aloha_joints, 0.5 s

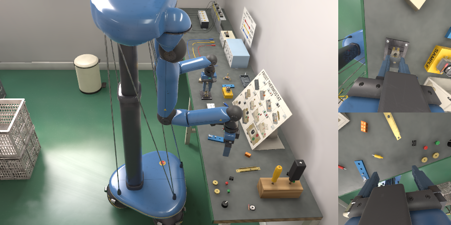R joints 15 -8 118 0 -111 -2, 369 -293 139, 0 0 -100, -23 -97 0, 94. L joints 15 -8 104 0 -96 74, 372 296 56, -1 0 -100, 100 0 -1, 26. Torso joints 784. Base. Camera -22 -1278 1246, 7 75 -66, 100 -6 4
[0.269, -0.142, 1.816, 0.002, -1.681, 1.299, 0.28, 0.263, -0.132, 2.068, 0.001, -1.935, -0.032, 1.00, 0.784, 0.000, 0.000, 0.000]

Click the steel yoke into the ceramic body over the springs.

[0.267, -0.148, 1.800, -0.003, -1.649, 1.300, 0.00, 0.262, -0.131, 2.067, 0.001, -1.935, -0.032, 1.00, 0.784, 0.000, 0.000, 0.000]
